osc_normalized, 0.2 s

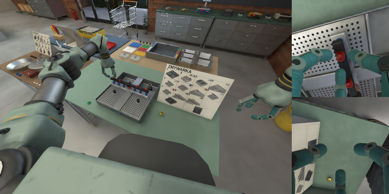R 411 -382 286, 0 0 -100, -87 50 0, 48, tips 0 -32 147, 28 16 147, -28 16 147. L 641 392 178, 0 0 -100, 100 1 0, 30, tips 0 23 147, 20 -11 147, -20 -11 146. Base. Camera 102 14 656, 62 13 -78, 20 -98 0

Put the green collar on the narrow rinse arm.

[0.000, 0.000, 0.000, 0.000, 0.000, 0.000, 0.32, 0.000, 0.000, 0.000, 0.000, 0.000, 0.000, 0.000, 0.000, 0.000, 0.000, 0.000, 0.000, 0.000, 0.000, 0.000, 0.27, 0.000, 0.109, 0.031, 0.093, -0.056, 0.025, -0.093, -0.056, 0.032, 0.000, 0.000, 0.000]
